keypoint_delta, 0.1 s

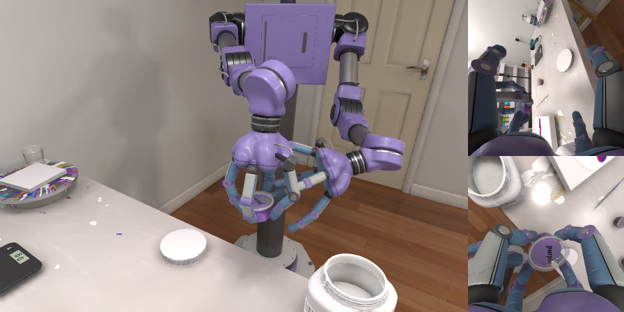R 57 405 575, -5 99 -16, -91 2 41, 50, tips 0 -36 175, 36 0 176, 1 34 175, -31 1 174. L 123 417 696, -94 34 -2, 13 43 89, 195, tips 0 110 179, 110 0 179, -6 -105 180, -110 0 179. Camera 637, 0 43 90, 100 -1 0

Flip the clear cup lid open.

R502504501483500506511499494t500514494i472501485m503476487r517498493 L500507499501504502498492498t500500500m510489496
